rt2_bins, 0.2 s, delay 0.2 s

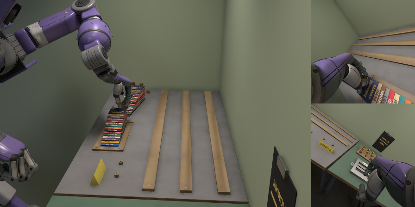R 349 -432 123, 0 0 -100, 100 0 0, 16, tips 17 25 107, 17 69 108, 6 44 74, -10 40 66. L 489 164 79, 0 1 -100, -57 -82 -1, 7, tips 16 -35 124, 24 -57 125, 6 -58 125, -10 -41 62. Base. Camera 706 -1086 558, -7 93 -35, 100 8 0

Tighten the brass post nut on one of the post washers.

0 128 128 128 128 128 128 212 128 128 128 128 128 128 128 128 128 128 128 128 128 128 129 127 128 47 255 128 128 128 128 128 128 128 128 128 128 128 127 128 128 128
